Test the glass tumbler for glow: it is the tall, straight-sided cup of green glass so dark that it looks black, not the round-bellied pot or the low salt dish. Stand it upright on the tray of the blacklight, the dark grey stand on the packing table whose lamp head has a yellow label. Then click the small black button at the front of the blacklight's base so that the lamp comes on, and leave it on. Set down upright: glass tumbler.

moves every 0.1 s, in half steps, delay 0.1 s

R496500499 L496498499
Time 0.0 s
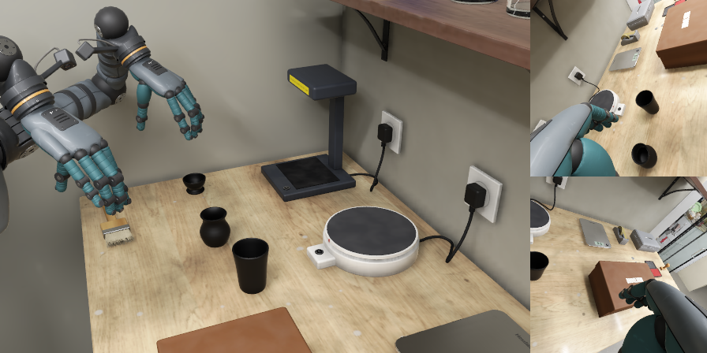C527 R431596425500600500590500457096t515488623i521606624m504606625r487607622l472604602e378558376 L446602497500600500410500543096t515512623i521394624m504394625r487393622l472396602e403597553

L505506495496496501500
L519520489490492504500r500501500
L531534481483488507500m500501500
L541542475477484510500
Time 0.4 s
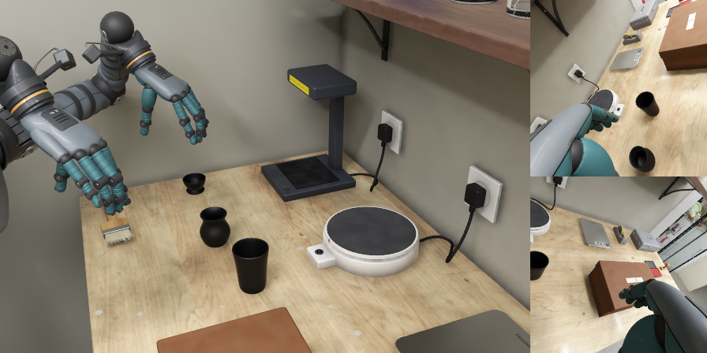C527 R431596425500600500590500457096t515488623i521606624m504606625r487607622l472604602e378558376 L449605495498600495408500539096t515512623i521394624m504394625r487394622l472396602e403598553

Re502502500 L547548474475482508500t500497501i500502501l500501500e498516500
L549550474475480506500t500499500i500501500r500501500e498516500
L546548472473480506500t500497501i500501500m500501500e496514501
L546550472473480506500t500499500i500501500m500502500r500502500l500503502e500512498
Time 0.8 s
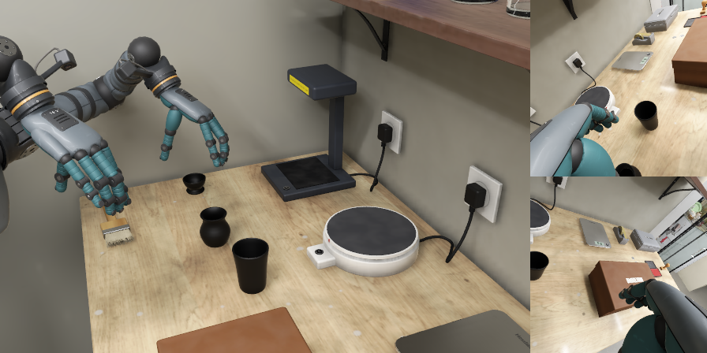C527 R431596425500600500590500457096t515488623i521606624m504606625r487607622l472604602e378558376 L460615489493597475404500526096t515510624i521396625m504395625r488395622l472397602e402600553

L548550472472480504500t500501500i500500501m500501500r500501500l501502502
L548550472470480503500t500499500i500501501m500502500r500501500l501503502
L546552472472480502500t500501500i500501500m500501500l500499499
L546552472472480500500t500499500i500501500
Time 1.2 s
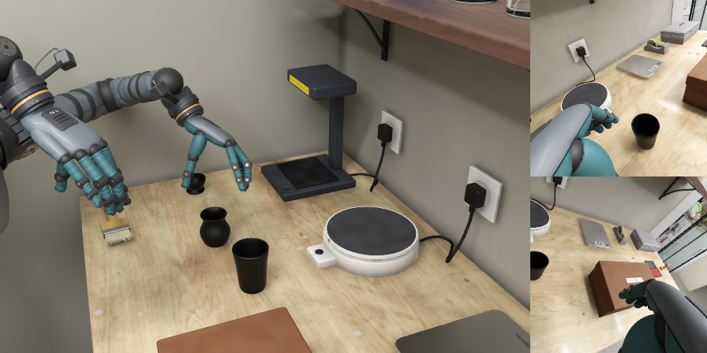C527 R431596425500600500590500457096t515488623i521606624m504606625r487607622l472604602e378558376 L471627482494589454401499512096t515509624i521397625m504397625r488396622l473400604e402602553

L546550470471480498500l499498499
L546548470471480498500i500501500m500501500r500501500l499498499
L539544476475482498500i500500501m500501500r500501500
L531536481480486499500m500500501r500499500
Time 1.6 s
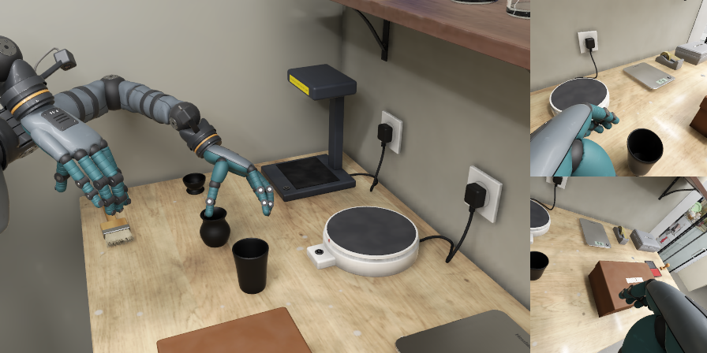C527 R431596425500600500590500457096t515488623i521606624m504606625r487607622l472604602e378558376 L482638475501577437400500498096t515509624i521398625m504397625r488397622l472400604e406600552

L518522487486490498500i500499500m500499500r500499500l500498499
L505508493
hold
hold
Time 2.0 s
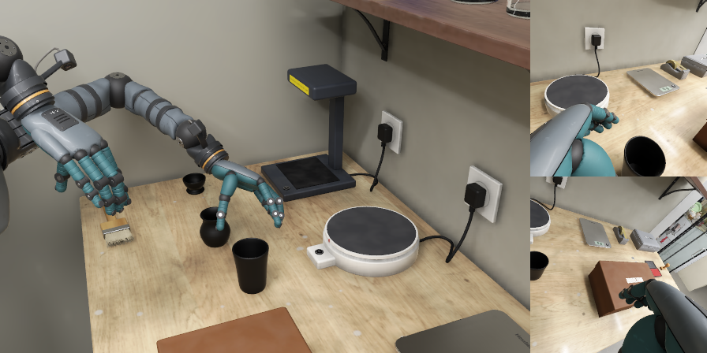C527 R431596425500600500590500457096t515488623i521606624m504606625r487607622l472604602e378558376 L486642473506572431400500492096t515509624i521397625m504397625r488396622l472398604e409598550

hold
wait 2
L494496499
hold
hold
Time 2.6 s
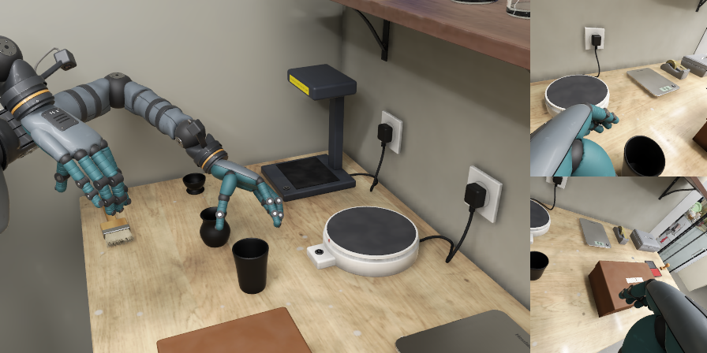C527 R431596425500600500590500457096t515488623i521606624m504606625r487607622l472604602e378558376 L485642473506572431400500492096t515509624i521397625m504397625r488396622l472398603e409598550

L497500494t500499500i500501500m500503500r500503500l500502501
L499514482t500498501i500502501
L501530469t500496500i500504500
L502542459t500496501i500502501r500503500l500502501e543468467
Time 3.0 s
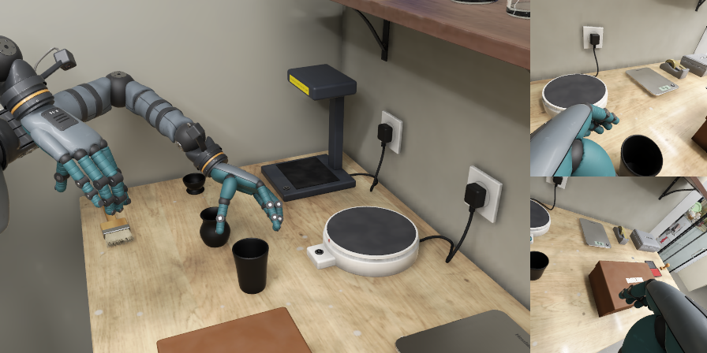C527 R431596425500600500590500457096t515488623i521606624m504606625r487607622l472604602e378558376 L485644471506572431400500492094t515508624i521398625m504399625r488399622l472400604e410597549

L501544453t500491502i500504501m500502501r500505500l500503502
L502536459500500500500t500498500i500504500m500505500r500504500l500501500
L499530470t500494500i500502500m500502500l500502501e534496470
R496498501 L497514484t500487501i500504501m500502500e520494483
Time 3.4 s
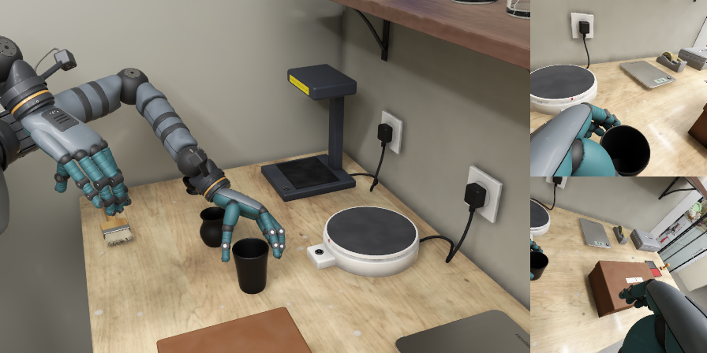C527 R431596425500600500590500457096t515488623i521606624m504606625r487607622l472604602e378558376 L486653462505572431400500492082t515501625i521404626m504403626r488403622l472403606e419593542

Lt500502499i500500499m500501500e509494491
Lt500498500i500502500m500503500
Lt500507499i500496499m500501500r500502500l500502501
Lt500500499i500502499m500505500r500505500l500504502
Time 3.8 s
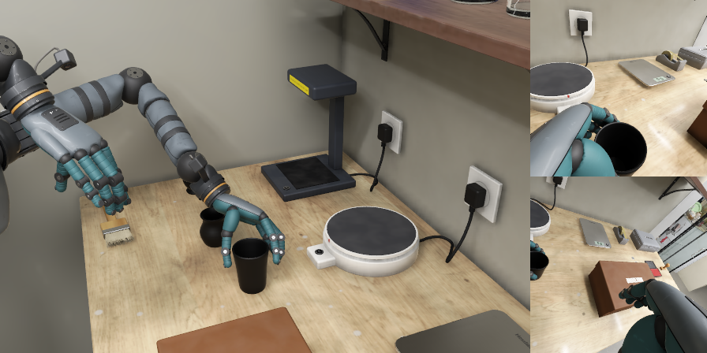C527 R431596425500600500590500457096t515488623i521606624m504606625r487607622l472604602e378558376 L486654461506572431400500492077t515497625i521405626m504405626r488404622l472404606e421592540

Li500502499r500505500l500504502
Li500503500m500505500r500505500l500504502
Lt500496500i500505500m500505500r500505500l500504501
Lt500495500m500505500r500505500l500505501
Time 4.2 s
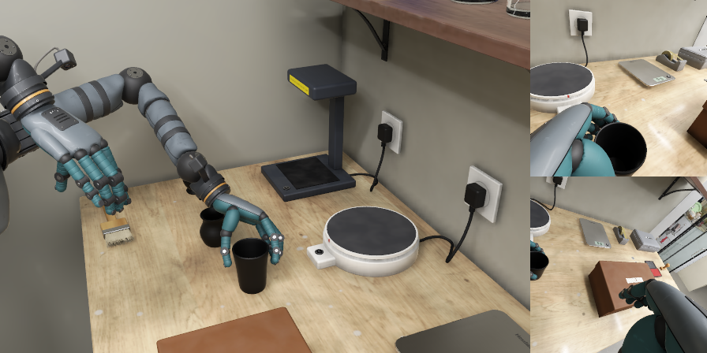C527 R431596425500600500590500457096t515488623i521606624m504606625r487607622l472604602e378558376 L486654461506572431400500492074t515497624i521407626m504410626r488410621l472409609e421592540

Lt500495500i500504500m500505500r500505500l500506500
Lt500496500i500505500m500505500r500505500l500505500
Lt500496500m500505500r500505500l500505500
Lt500496500i500504500m500505500r500505500l500505500
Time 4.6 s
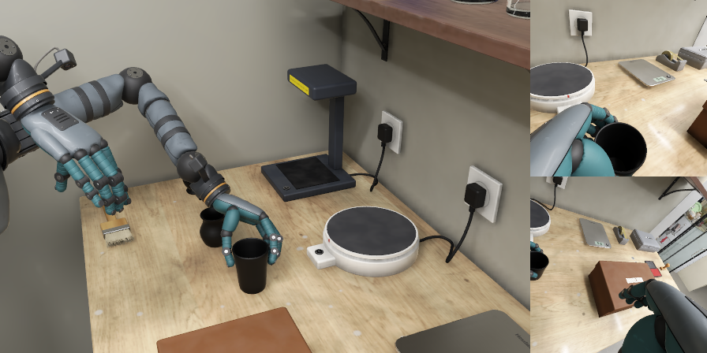C527 R431596425500600500590500457096t515488623i521606624m504606625r487607622l472604602e378558376 L486654461506572431400500492062t515491624i521414626m504416626r488416621l472417609e421592540

Lt500501500i500505500m500500499r500505500l500505500
Lm500499500r500505500l500505500
Li500505500r499500500l500505500
Lt500493500i500501500m500502500r499500500l500498500
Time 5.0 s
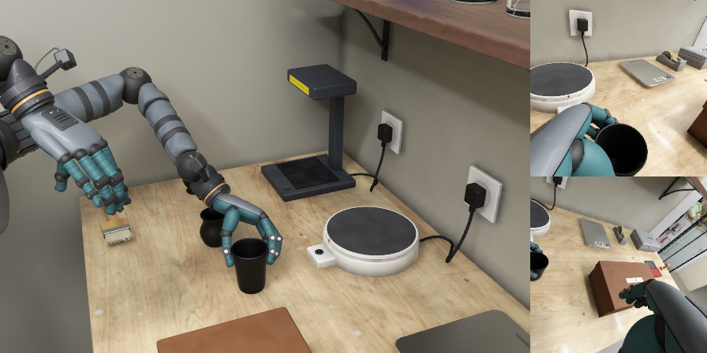C527 R431596425500600500590500457096t515488623i521606624m504606625r487607622l472604602e378558376 L486654461506572431400500492061t515493624i521419626m504416625r488421622l472423609e421592540

Lt500483499i500505499m500505499r500501500
Lt501474497i500509499m500507499r501503500
Li500511499
Lt501476497i500514499m500509499r500504499l501502500
Lt500476496
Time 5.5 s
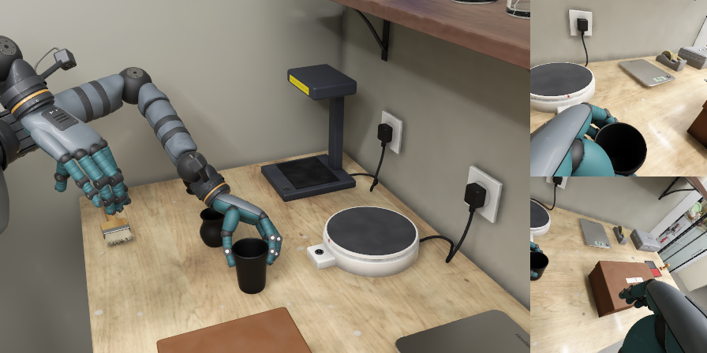C527 R431596425500600500590500457096t515488623i521606624m504606625r487607622l472604602e378558376 L486654461506572431400500492056t516489624i521419625m504417625r487420622l472421609e421592540

hold
Li499513498
L496494499
L496478501500498500500
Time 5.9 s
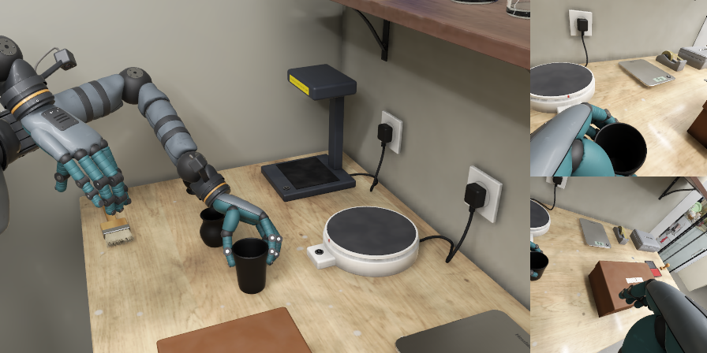C527 R431596425500600500590500457096t515488623i521606624m504606625r487607622l472604602e378558376 L486654461506572431400500492056t516489624i521419625m504418625r487421621l473423609e421592540

L498458502500494500500e496476501
L499444508500490500500e490468504
L500438514500488500500
L501444522500488500500
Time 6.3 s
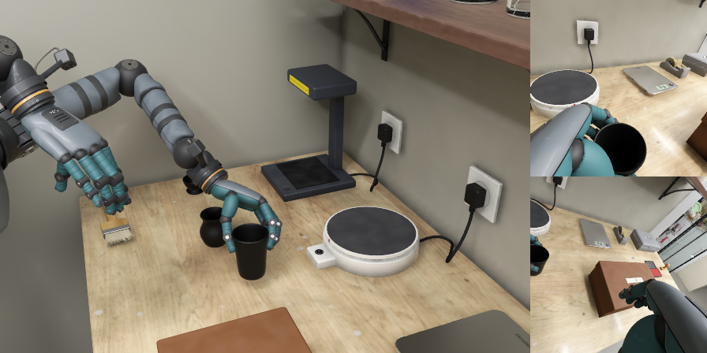C527 R431596425500600500590500457096t515488623i521606624m504606625r487607622l472604602e378558376 L487645462509572431401500486056t516489624i521419625m504418625r487421621l473423609e419588541

L502452524500490500500
L500472514500494500500
hold
L498498498
